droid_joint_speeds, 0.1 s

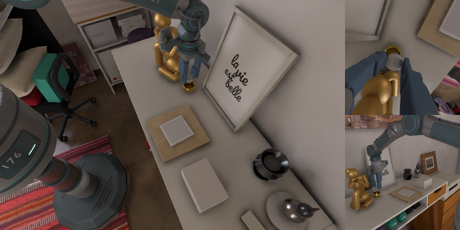R joints -42 70 53 -1 64 -100, 559 474 80, -7 -9 -99, -60 -79 11, 36. Torso joints 344. Camera 726 3 604, -24 48 -84, 93 36 -7

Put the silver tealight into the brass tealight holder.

[0.00, 0.12, -0.13, 0.00, 0.01, 0.00, 0.62, 0.000]
